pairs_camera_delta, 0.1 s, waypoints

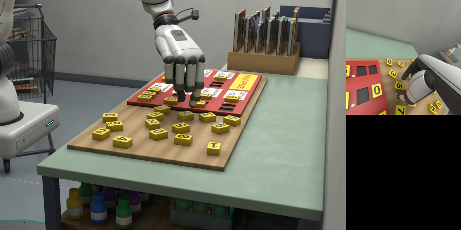R 37 -46 1331, 0 95 30, 47 27 -84, 21, tips 22 37 177, 21 97 178, 9 61 105, -14 57 94, -31 55 84. Base. Camera 1319, 2 -95 -33

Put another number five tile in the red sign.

position x=-3 y=+7 z=-7 rotation rx=-0.3 ry=-1.7 rz=-1.1 grip=-1 thumb thumb_x=-1 thumb_y=+0 thumb_z=+0 index index_x=+0 index_y=-2 index_z=+0 middle middle_x=+0 middle_y=+0 middle_z=+0 ring ring_x=+0 ring_y=+0 ring_z=+0 little little_x=+1 little_y=+0 little_z=+0 | base forward=+0 left=+0 turn_left=+0.0
